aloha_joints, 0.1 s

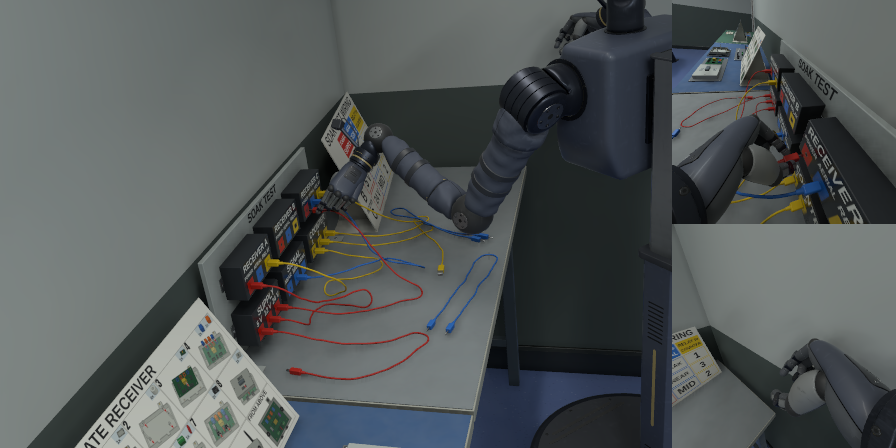R joints 30 28 11 128 40 -95 50, 535 -277 383, 41 52 -75, 89 -40 21, 13, tips 15 27 124, 15 66 126, 6 44 74, -10 40 66, -22 39 59. L joints 26 8 12 93 -52 -101 118, 522 517 176, 46 49 -74, 73 -68 1, 1, tips 17 -35 125, 16 -57 126, 7 -45 62, -10 -43 55, -22 -42 51. Torso joints 758. Base. Camera -1081 1211 953, 82 -37 -43, -47 -87 -15
[0.455, 0.145, 0.214, 1.619, -0.908, -1.771, 2.054, 0.01, 0.017, -0.035, 0.125, 0.016, -0.057, 0.126, 0.007, -0.045, 0.062, -0.010, -0.043, 0.055, -0.022, -0.042, 0.051, 0.519, 0.497, 0.201, 2.240, 0.700, -1.666, 0.875, 0.13, 0.015, 0.027, 0.124, 0.015, 0.066, 0.126, 0.006, 0.044, 0.074, -0.010, 0.040, 0.066, -0.022, 0.039, 0.059, 0.758, 0.000, 0.000, 0.000]

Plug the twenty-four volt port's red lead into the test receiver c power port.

[0.465, 0.149, 0.217, 1.600, -0.905, -1.762, 2.058, 0.00, 0.019, -0.046, 0.121, 0.018, -0.044, 0.121, 0.007, -0.045, 0.063, -0.010, -0.044, 0.055, -0.021, -0.041, 0.051, 0.519, 0.497, 0.201, 2.240, 0.701, -1.667, 0.875, 0.13, 0.015, 0.027, 0.124, 0.015, 0.067, 0.125, 0.007, 0.044, 0.074, -0.010, 0.040, 0.066, -0.021, 0.039, 0.059, 0.758, 0.000, 0.000, 0.000]
